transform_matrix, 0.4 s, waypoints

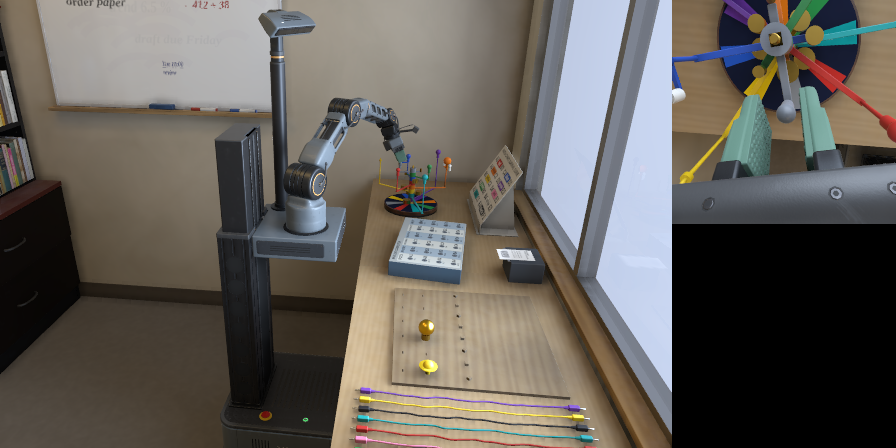R 377 545 233, 40 9 -91, 22 -97 0, 25. Base. Camera 370 -1691 896, -11 91 -40, 99 12 1
matrix: 0.889 0.223 0.399 0.377 0.204 -0.975 0.089 0.545 0.409 0.002 -0.912 0.233; gripper: 0.025
base: 0.000 0.000 0.000

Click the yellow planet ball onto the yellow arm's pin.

matrix: 0.892 0.209 0.401 0.389 0.192 -0.978 0.084 0.476 0.409 0.002 -0.912 0.262; gripper: 0.064
